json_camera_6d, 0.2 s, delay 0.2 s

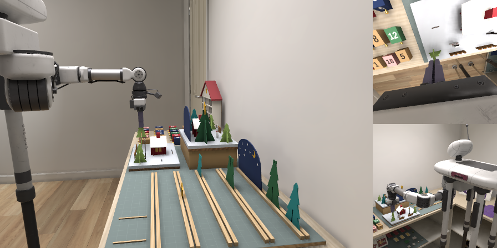R -205 3 1167, 1 98 18, 13 18 -98, 3. Base. Camera 334, -1 -98 -17
{"arm": {"position": [-0.205, 0.003, 1.167], "rotation": [0.992, -0.035, 0.123, 0.128, 0.176, -0.976], "gripper": 0.003}, "base": [0.000, 0.000, 0.000]}

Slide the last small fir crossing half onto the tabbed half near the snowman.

{"arm": {"position": [-0.205, 0.013, 1.169], "rotation": [0.992, -0.035, 0.123, 0.128, 0.176, -0.976], "gripper": 0.000}, "base": [0.000, 0.000, 0.000]}
